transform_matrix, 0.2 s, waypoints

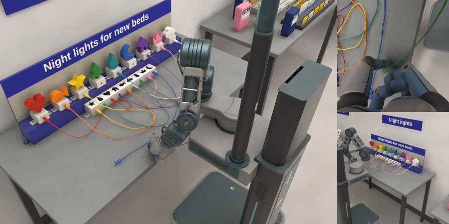R 256 277 8, 52 -10 -85, -66 58 -47, 3, tips 0 -22 157, -16 0 128, 0 -1 146, 22 0 96. Base. Camera -391 924 1056, 49 -56 -67, -75 -66 0
matrix: -0.543 -0.658 0.522 0.256 -0.805 0.584 -0.101 0.277 -0.238 -0.475 -0.847 0.008; gripper: 0.003; thumb: 0.000 -0.022 0.157; index: -0.016 0.000 0.128; middle: 0.000 -0.001 0.146; ring: 0.022 0.000 0.096
base: 0.000 0.000 0.000

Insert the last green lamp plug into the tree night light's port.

matrix: -0.566 -0.648 0.509 0.262 -0.788 0.607 -0.103 0.275 -0.242 -0.460 -0.854 0.028; gripper: 0.000; thumb: 0.000 -0.005 0.147; index: -0.017 0.000 0.127; middle: 0.000 -0.014 0.135; ring: 0.023 0.000 0.099
